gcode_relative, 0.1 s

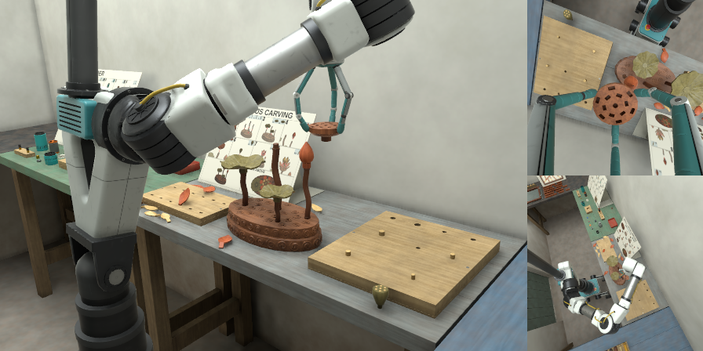R 544 -142 295, 0 0 -100, 11 99 0, 80, tips 0 -46 199, 40 24 199, -41 24 199. Base. Camera -327 -885 543, 63 71 -31, 74 -67 -4

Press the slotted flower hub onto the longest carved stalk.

G91 G1 X-9.8 Y22.9 Z-0.4 A0.0 B0.0 C0.0 S65.2
